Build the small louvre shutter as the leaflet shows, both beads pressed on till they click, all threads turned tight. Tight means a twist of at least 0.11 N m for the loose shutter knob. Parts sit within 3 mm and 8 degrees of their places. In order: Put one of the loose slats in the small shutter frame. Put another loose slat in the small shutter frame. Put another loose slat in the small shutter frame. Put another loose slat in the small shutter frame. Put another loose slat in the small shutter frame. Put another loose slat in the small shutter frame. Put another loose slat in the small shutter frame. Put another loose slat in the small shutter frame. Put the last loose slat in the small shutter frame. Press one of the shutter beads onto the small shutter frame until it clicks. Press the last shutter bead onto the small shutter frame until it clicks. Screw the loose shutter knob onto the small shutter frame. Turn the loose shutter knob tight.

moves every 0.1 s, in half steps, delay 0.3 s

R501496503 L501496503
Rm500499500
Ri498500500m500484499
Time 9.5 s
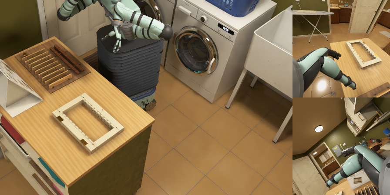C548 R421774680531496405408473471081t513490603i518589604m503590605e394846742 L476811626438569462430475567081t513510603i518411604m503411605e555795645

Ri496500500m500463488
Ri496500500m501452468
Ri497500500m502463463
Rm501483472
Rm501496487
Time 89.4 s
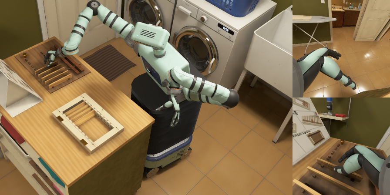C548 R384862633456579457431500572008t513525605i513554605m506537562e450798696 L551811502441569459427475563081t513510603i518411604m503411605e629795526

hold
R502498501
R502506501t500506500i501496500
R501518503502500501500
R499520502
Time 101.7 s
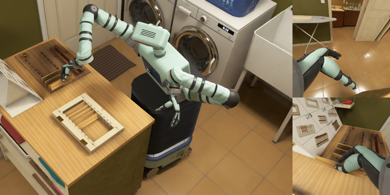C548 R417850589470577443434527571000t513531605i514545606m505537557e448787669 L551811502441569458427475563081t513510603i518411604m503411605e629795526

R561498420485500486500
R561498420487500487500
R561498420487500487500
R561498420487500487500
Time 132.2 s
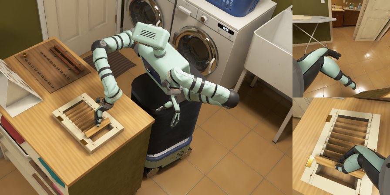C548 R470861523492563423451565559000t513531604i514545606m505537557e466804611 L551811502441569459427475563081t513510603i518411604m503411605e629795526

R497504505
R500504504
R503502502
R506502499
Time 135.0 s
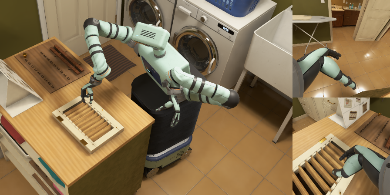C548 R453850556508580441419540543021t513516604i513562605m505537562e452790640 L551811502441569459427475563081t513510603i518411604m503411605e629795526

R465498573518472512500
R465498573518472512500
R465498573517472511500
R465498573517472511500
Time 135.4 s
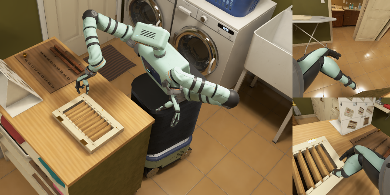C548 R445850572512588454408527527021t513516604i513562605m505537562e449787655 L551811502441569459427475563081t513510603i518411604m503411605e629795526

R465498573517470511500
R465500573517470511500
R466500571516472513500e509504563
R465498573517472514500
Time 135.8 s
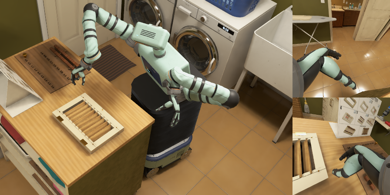C548 R437851588513594469402516509021t513516604i513562605m505537562e449787670 L551811502441569459427475563081t513510603i518411604m503411605e629795526

R466498571518470512500
R466500571517470511500
R465498573517472511500
R467498574518472512500
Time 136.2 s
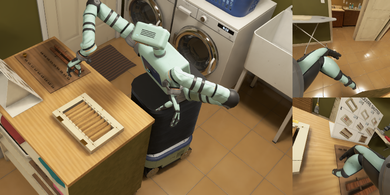C548 R429851605509598483401507488021t513516604i513562605m505537562e451788686 L551811502441569459427475563081t513510603i518411604m503411605e629795526

R468500572517470514500
R468500572516470513500
R468498572517472511500
R468500572518472512500
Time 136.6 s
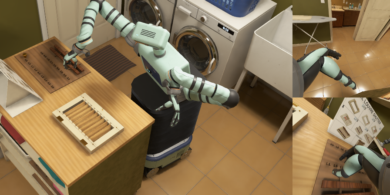C548 R421852621503600498406502467021t513516604i513562605m505537562e455793701 L551811502441569459427475563081t513510603i518411604m503411605e629795525

R468502572518472512500
R468508572516472513500
R471526567514472511500
R475542558515476510500
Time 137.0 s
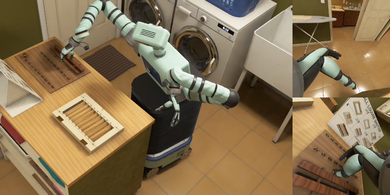C548 R413853637493599510415499447021t513516604i513562605m505537562e461801714 L551811503441569459427475563081t513510603i518411604m503411605e629795525

R484546535510486507500
R496542514
R502524504
R503506499500500500500
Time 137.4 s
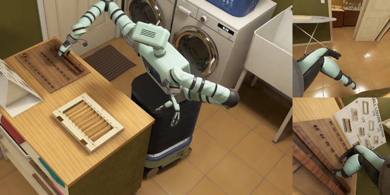C548 R407860651483597518427500432021t513516604i513562605m505537562e467808723 L551811503441569459427475563081t513510603i518411604m503411605e629795525

hold
hold
hold
R502496501
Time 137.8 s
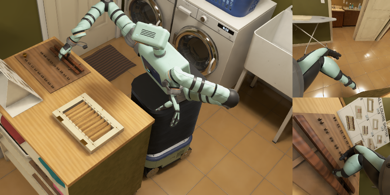C548 R406865651482597518428500431021t513516604i513562605m505537562e467808723 L551811503441569459427475563081t513510603i518411604m503411605e629795525

R503496499
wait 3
R502512501t500505500i500496500
R502524501
R503518502t500505500i500496500
Rt500504500i500496500
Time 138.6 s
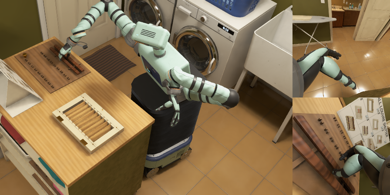C548 R406865651482597518428500431021t513516604i513562605m505537562e467808723 L551811503441569459427475563081t513510603i518411604m503411605e629795525

Rt500504500i500496500
R502496501i500496500
Rt500504500i500496500
Rt500504500i500496500
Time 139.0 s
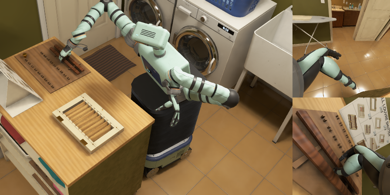C548 R406869651482597518428500431013t513522604i513558605m505537562e466808723 L550811503441569459427475563081t513510603i518411604m503411605e629795525

Rt500501500i500499500
R502492501t500504499i500496499m500500499
R502476501t500508497i501492497m500500497
R502456497t501510497i502490497
R506436483m500500497
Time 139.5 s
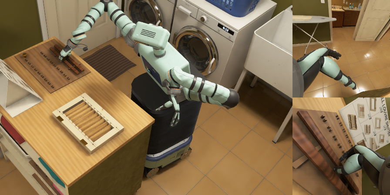C548 R407869651482597518428500431009t513525605i513555606m505537562e466808723 L551811503441569458427475563081t513510603i518411604m503411605e629795525

R511426464t501511497i501490497m500500497
R521446435502500501500
R528474409m500500497
R531490396
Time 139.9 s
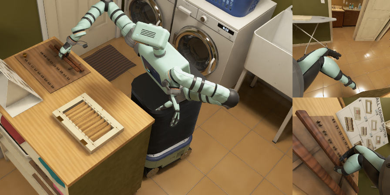C548 R407860650482597518428500431007t513525604i514553605m505537559e467808723 L550811503441569458427475563081t513510603i518411604m503411605e629795525

R531496396
R531498396m500500498
R530496398498498499500
R530496398
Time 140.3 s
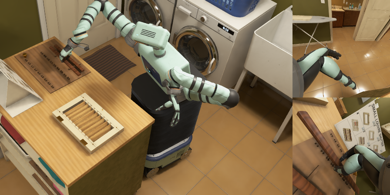C548 R412853631482596519428500431007t513526604i513553605m505537556e458800710 L550811502441569458427475563081t513510603i518411604m503411605e629795525

R532498399m500501498
R533498397499498502500e484480392
R530498398
R530496398
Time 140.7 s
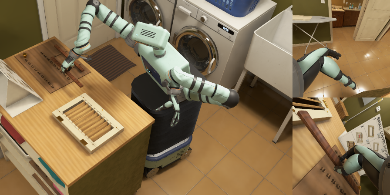C548 R418853608482597519428501431007t513526604i513553605m505537554e449793689 L551811502441569458427475563081t513510603i518411604m503411605e629795525

R530496398
R530496398
R530496398497498501500
R529498400
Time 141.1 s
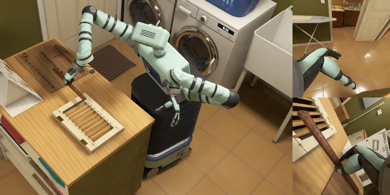C548 R425854585482596519428501430007t513526604i513553605m505538552e447790666 L551811502441569458427475563081t513510603i518411604m503411605e629795526

R527498399
R527496399499498502500
R527496399
R526496400
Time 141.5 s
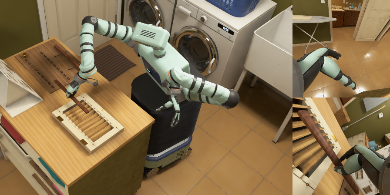C548 R431854562482597519429501430007t513526604i513553605m505538552e450791643 L551811502441569458427475563081t513510603i518411604m503411605e629795526

R525500402497498501500
R525510409
R520518420
R513526451
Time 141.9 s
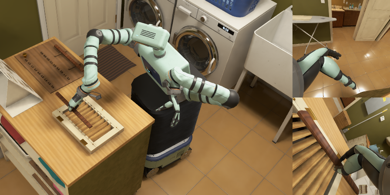C548 R438854539482596520429501429007t513526604i513553605m505538552e460797621 L551811502441569458427475563081t513510603i518411604m503411605e629795526

R504528483
R497516501
hold
hold
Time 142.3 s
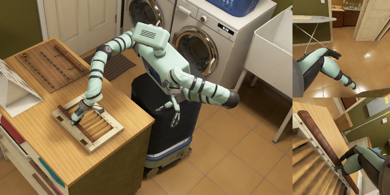C548 R443859522483597519430502429007t513526604i513553605m505538552e473808605 L551811502441569459427475563081t513510603i518411604m503411605e629795526

R501496503
R501498503499498502500
R500502504495498504500
R498506506494498506500
